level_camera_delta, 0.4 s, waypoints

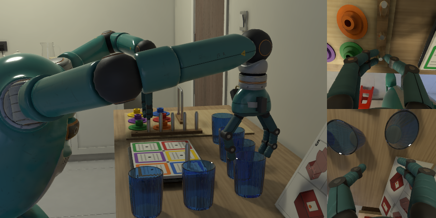R 187 297 851, -1 100 3, 93 0 37, 70, tips 0 -44 145, 12 43 146, -12 43 146. L -61 349 1426, 1 100 0, 12 0 -99, 11, tips 0 14 145, 12 -14 147, -12 -14 147. Base. Camera 436, 0 22 97, 100 1 0

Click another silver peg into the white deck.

R500500500500500500499t500500500i500500500m500500501 L500509500500500500489t500494500i500505500m500506500
